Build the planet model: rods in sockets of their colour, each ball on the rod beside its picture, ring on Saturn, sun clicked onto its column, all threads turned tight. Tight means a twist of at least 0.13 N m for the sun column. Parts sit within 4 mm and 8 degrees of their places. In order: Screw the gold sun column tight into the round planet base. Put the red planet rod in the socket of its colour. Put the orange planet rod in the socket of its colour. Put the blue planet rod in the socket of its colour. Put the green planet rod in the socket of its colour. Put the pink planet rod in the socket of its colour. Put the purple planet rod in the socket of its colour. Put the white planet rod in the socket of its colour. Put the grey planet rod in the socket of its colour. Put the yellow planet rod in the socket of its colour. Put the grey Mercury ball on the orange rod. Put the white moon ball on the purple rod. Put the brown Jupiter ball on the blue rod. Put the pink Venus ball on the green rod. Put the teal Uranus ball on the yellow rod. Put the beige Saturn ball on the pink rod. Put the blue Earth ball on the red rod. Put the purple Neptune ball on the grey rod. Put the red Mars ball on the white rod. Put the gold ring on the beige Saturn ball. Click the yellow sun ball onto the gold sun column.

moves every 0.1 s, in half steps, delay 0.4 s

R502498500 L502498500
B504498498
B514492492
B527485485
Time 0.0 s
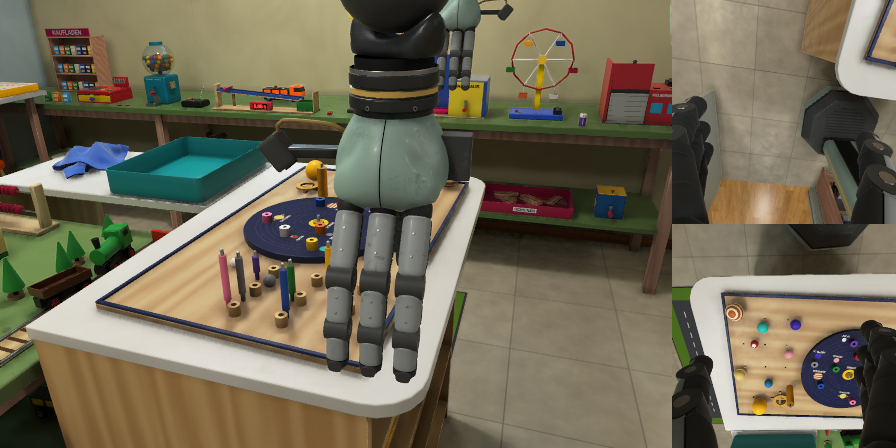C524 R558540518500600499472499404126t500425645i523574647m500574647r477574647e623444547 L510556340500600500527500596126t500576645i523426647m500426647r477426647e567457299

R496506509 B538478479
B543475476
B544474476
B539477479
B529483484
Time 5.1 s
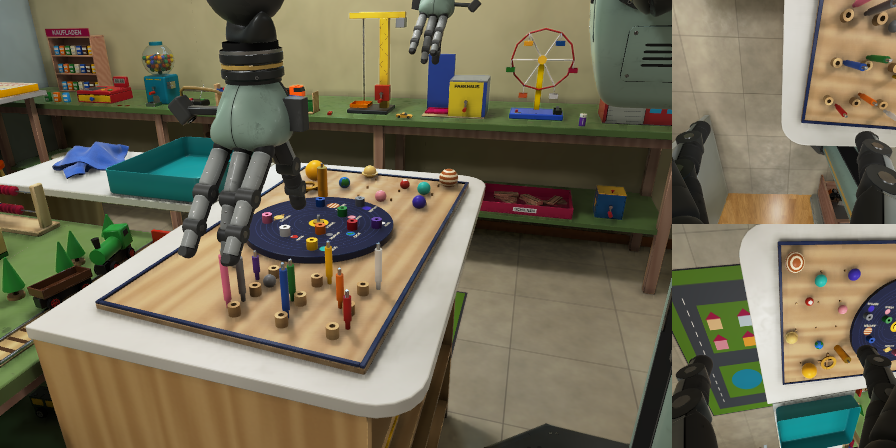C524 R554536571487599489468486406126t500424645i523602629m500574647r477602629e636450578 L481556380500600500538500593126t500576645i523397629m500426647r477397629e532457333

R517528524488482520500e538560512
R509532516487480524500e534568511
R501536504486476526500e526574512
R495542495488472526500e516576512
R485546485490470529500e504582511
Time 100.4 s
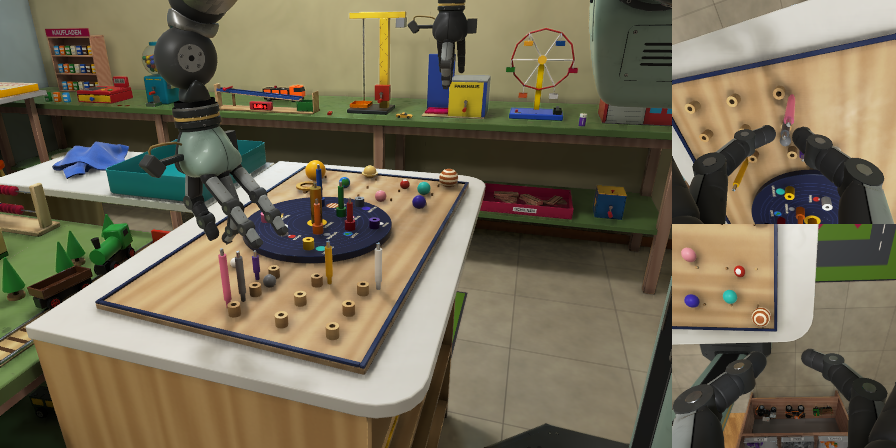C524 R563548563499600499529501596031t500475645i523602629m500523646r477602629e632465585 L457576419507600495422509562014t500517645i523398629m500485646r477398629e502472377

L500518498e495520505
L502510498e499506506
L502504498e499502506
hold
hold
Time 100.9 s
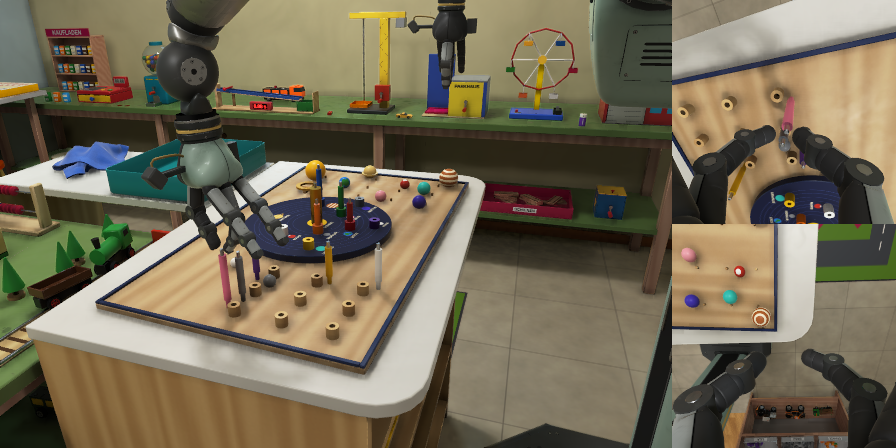C524 R562548563499600499529501596031t500475645i523602629m500523646r477602629e632465585 L457580420507600494422509562014t500517645i523398629m500485646r477398629e501477377

hold
hold
hold
hold
hold
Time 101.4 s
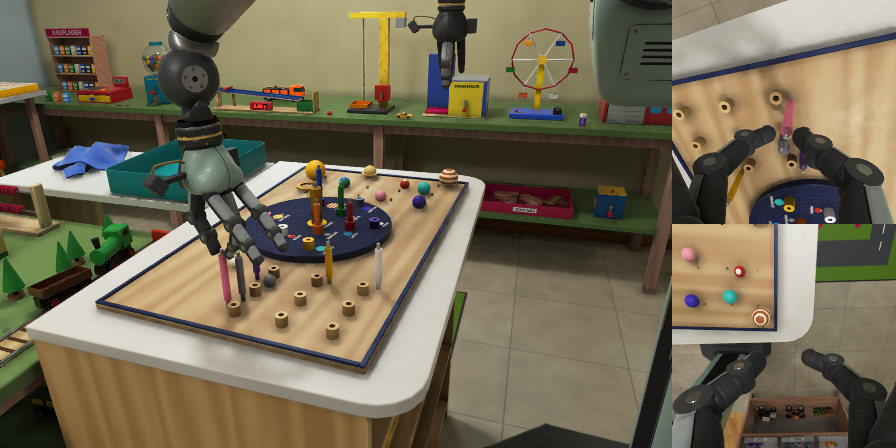C524 R563548563499600499529501596031t500475645i523602629m500523646r477602629e632465585 L457582420507600495422509562014t500517645i523398629m500485646r477398629e500478377

hold
Lt500497500m500503500
Lt500496500m500505500
Lt500495500
Lt500495500m500505500
Lt500496500m500505500
Lt500495500m500505500
Lt500499500m500503499
Lt500496498i500503502m500507496r500501502
L502500500t500495497i500506505m500510495r500504504
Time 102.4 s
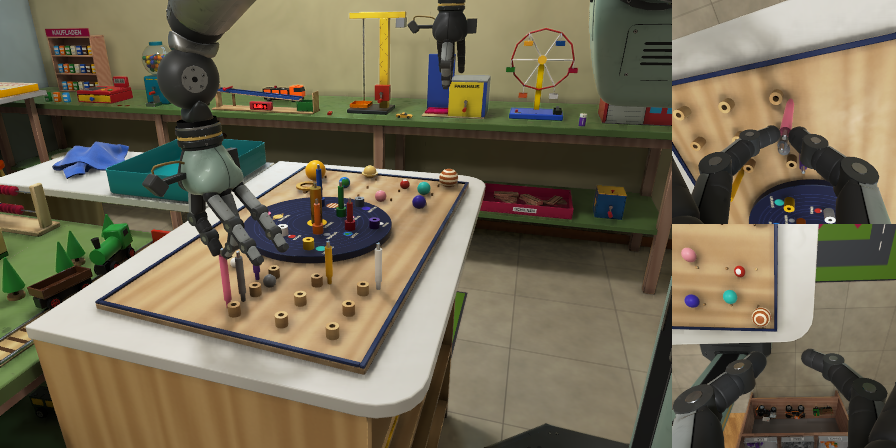C524 R563548563499600499529501596031t500475645i523602629m500523646r477602629e632465585 L457582420507600495422509562006t500513645i523398629m500489647r477398629e500478377

Lt500494497i500506505r500506505
L502484498t500493497i500506505m500509496r500506505
L502458498i500506505r500506505
L502428498i500507505r500506505
L502406498i500507504r500507505
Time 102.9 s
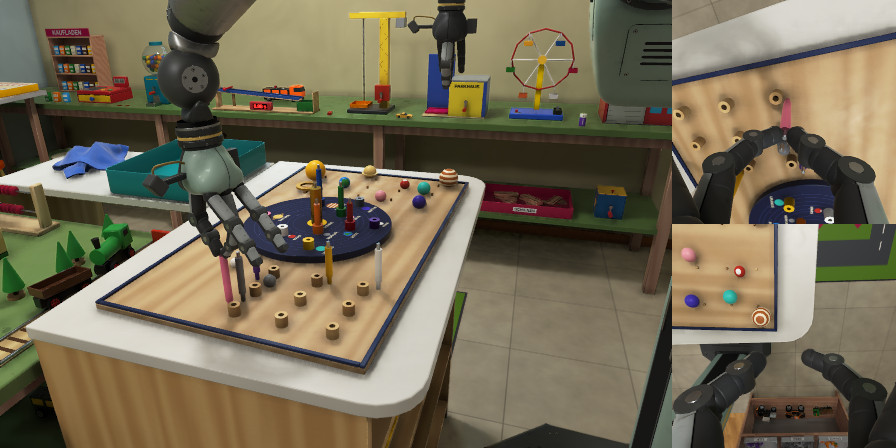C524 R563548563499600499529501596031t500475645i523602629m500523646r477602629e632465585 L457582420507600495422509562001t500511645i523401632m500492646r477399631e500478377

L504398511i500507504r500507505
L505404532i500507504
L506426559i500507504r500505503e506452560
L506458585i500507504r500503502e502464584
L507484602
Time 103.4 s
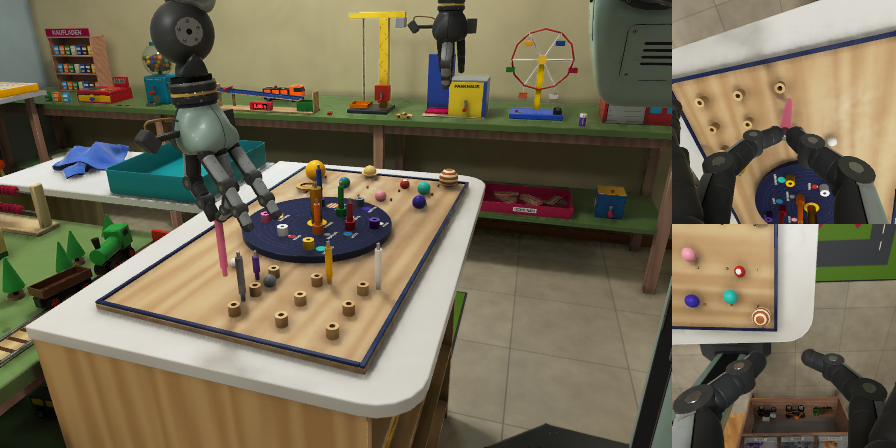C524 R562548563499600499529501596031t500475645i523602629m500523646r477602629e632465585 L457568420507600495422509562001t500511645i523410639m500492646r477407637e502471375

L509504604i500504502r500502501
L509514604r500501500
L509518602
L509518600i500502500r500501501
L511518603i500501500r500504502
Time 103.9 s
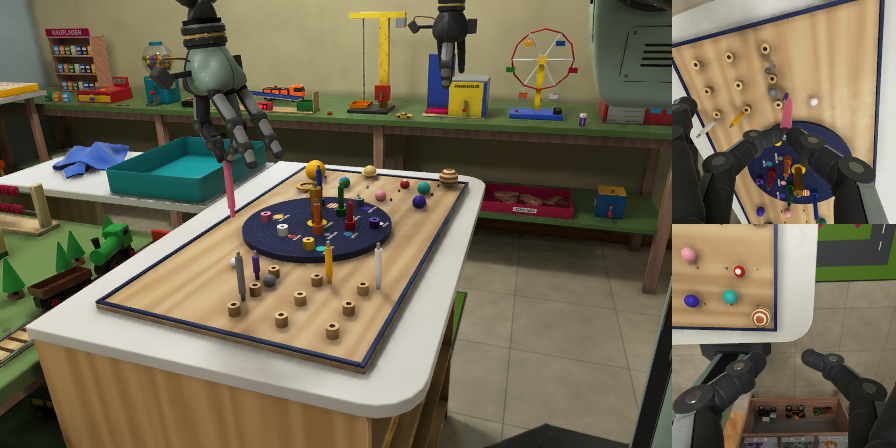C524 R563548564499600499529501596031t500475645i523602629m500523646r477602629e632465585 L459552441507600494422509562001t500511645i523420644m500492646r477414642e504461390

L509516602r500503501
L509518602r500499499
L508522596r500501500e551548625
L508524590r500503501e559554617
L506518567e544546581
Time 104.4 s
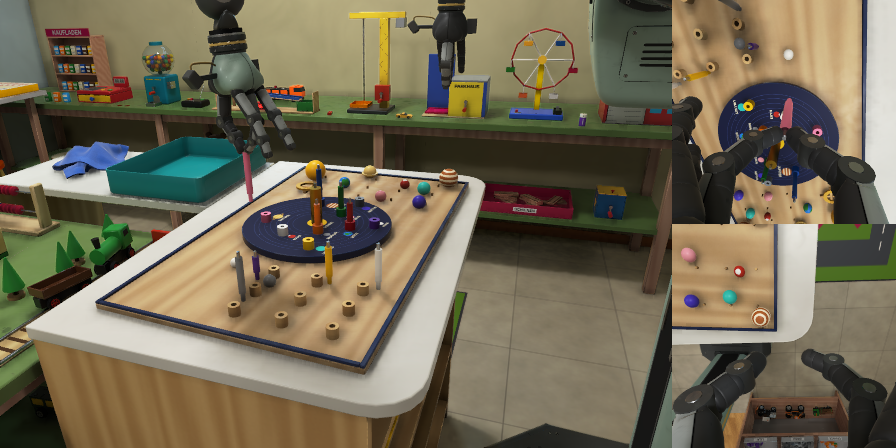C524 R563548563499600499529501596031t500475645i523602629m500523646r477602629e632465585 L461557467508600494422510562001t500511645i523423645m500492646r477415643e505468417

L507510532502500500500e521524535
L504502501r500502501e505504505
Le498504500
hold
hold
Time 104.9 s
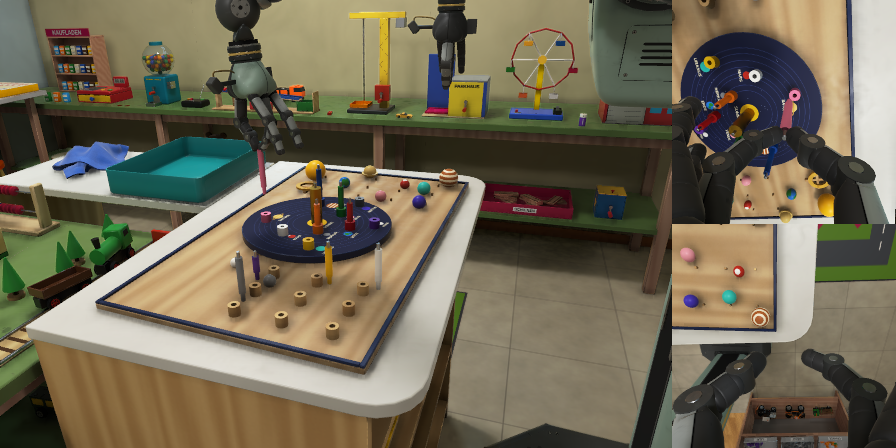C524 R563548564499600499529501596031t500475645i523602629m500523646r477602629e632465585 L463563493508600494422510562001t500511645i523422645m500492646r477421644e518480447

hold
hold
hold
L504498491
hold
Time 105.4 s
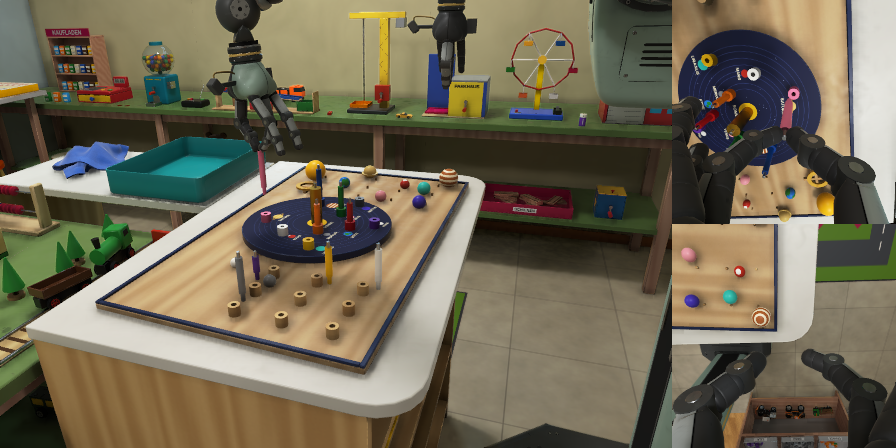C524 R563548563499600499529501596031t500475645i523602629m500523646r477602629e632465585 L463564493508600495422510561001t500511645i523422645m500492646r477422645e518480447

hold
hold
L503500497500514500500
L503502497500530500500
L505502497500534500500e505504507
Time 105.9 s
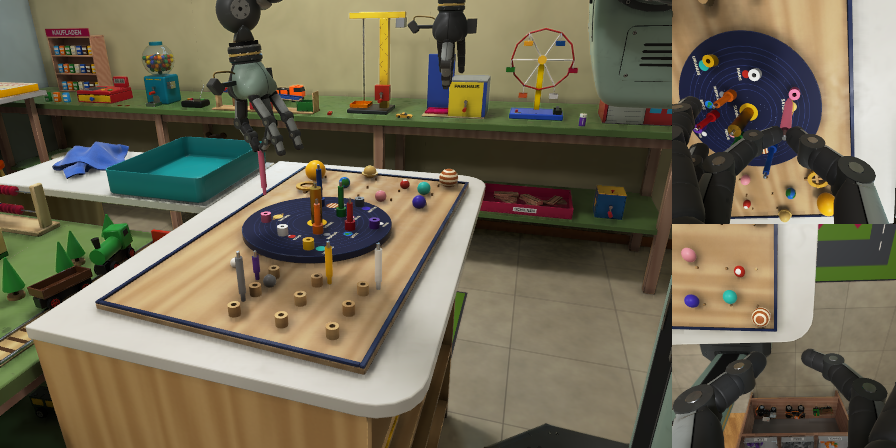C524 R563548563499600499529501596031t500475645i523602629m500523646r477602629e632465585 L463564493508600495422510561001t500511645i523422645m500492646r477422645e517479446

L503502497502534500500e506514509
L503502497502534502500e506516509
L503502497500534502500
L503502497500534500500e506510509
L503502497500534500500
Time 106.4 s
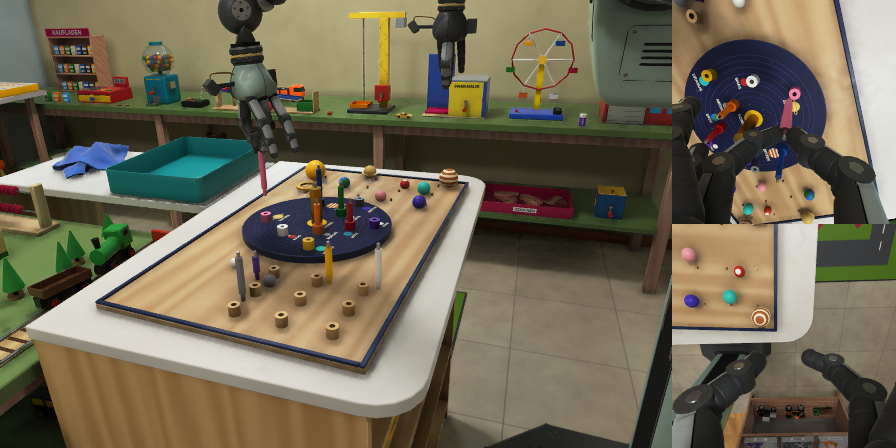C524 R563548564499600499529501596031t500475645i523602629m500523646r477602629e632465585 L463564493507600493433510574001t500511645i523422645m500492646r477422645e518479447

L505504497500534500500
L503502497500536500500
L503502495500534500500
L503500497500534500500
L502500498502534500500
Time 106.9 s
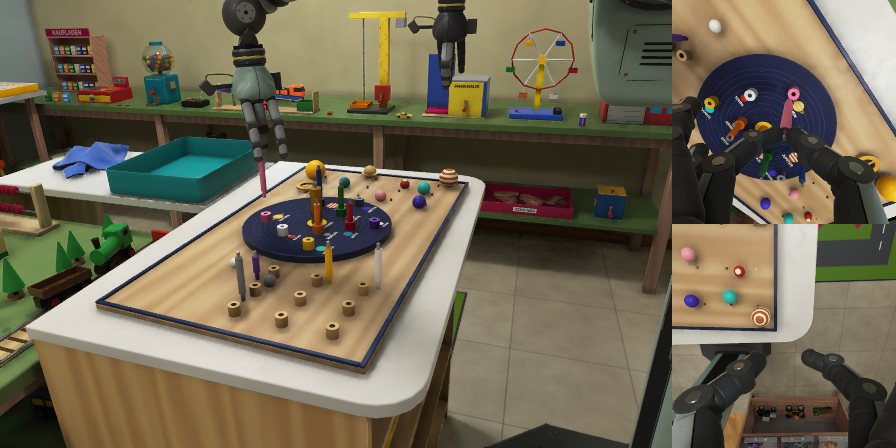C524 R563548564499600499529501596031t500475645i523602629m500523646r477602629e632465585 L463565493504600492463509593001t500511645i523422645m500492646r477422645e518480448

L505502497502534500500
L503502497500534500500
L501502496500534502500
L502502498502534502500e500502500
L503502497500534500500
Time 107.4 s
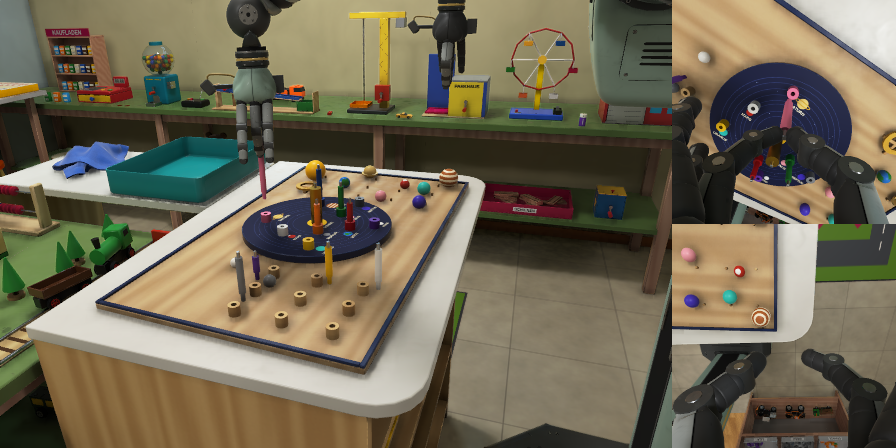C524 R563548563499600499529501596031t500475645i523602629m500523646r477602629e632465585 L463566494501600491493509599001t500511645i523422645m500492646r477422645e518477447

L503504497500534500500e499514504
L502500498500532500500
L503502497500518500500
L503502497e499516504
hold
